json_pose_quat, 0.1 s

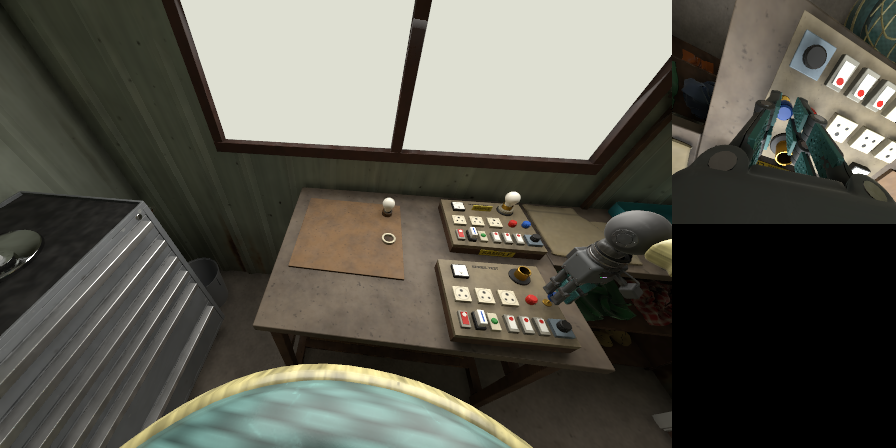R 560 -506 105, 1 1 -100, -23 97 1, 18. Base. Camera 130 12 692, 70 12 -71, 17 -99 0
{"arm": {"position": [0.560, -0.506, 0.105], "rotation": [0.004, -0.117, 0.993, 0.006], "gripper": 0.018}, "base": [0.000, 0.000, 0.000]}

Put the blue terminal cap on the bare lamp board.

{"arm": {"position": [0.560, -0.507, 0.098], "rotation": [0.004, -0.118, 0.993, 0.004], "gripper": 0.016}}
